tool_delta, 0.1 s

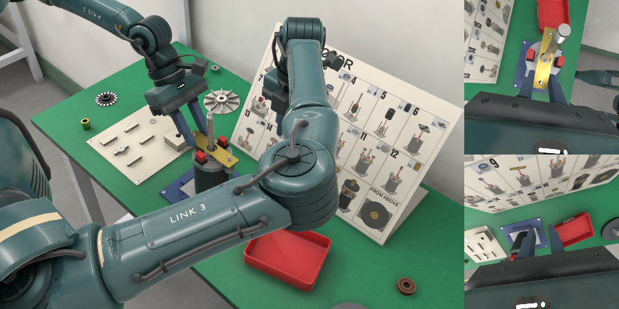R 109 606 630, -1 100 -1, 71 0 -70, 26. L -70 632 651, 37 86 -36, -69 0 -72, 27. Base. Camera 1587, 0 73 69, 100 0 0

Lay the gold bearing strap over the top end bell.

R500500500 L500500500500500500510 B500500500
